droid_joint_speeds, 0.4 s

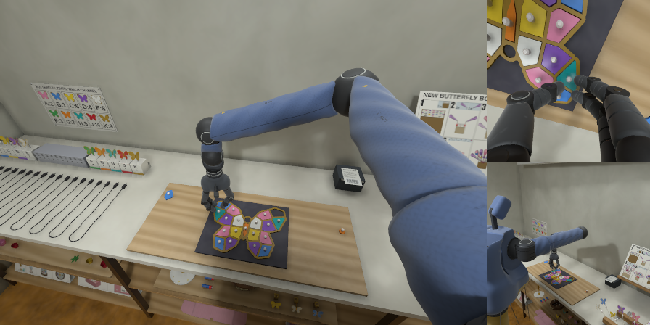R joints 92 28 -111 98 -70 -1 82, 762 -107 66, 0 0 -100, 21 98 0, 13, tips 0 -19 176, 15 18 178, -15 15 177. Torso joints 782. Head -17 38. Camera 141 -31 789, 75 -23 -62, -29 -96 0

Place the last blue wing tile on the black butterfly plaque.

[0.03, -0.27, -0.03, -0.34, 0.03, 0.16, -0.74, 0.92, 0.000, 0.000, 0.000, 0.000, 0.000, 0.000, 0.000, 0.001, 0.002, -0.002, 0.00, 0.00]
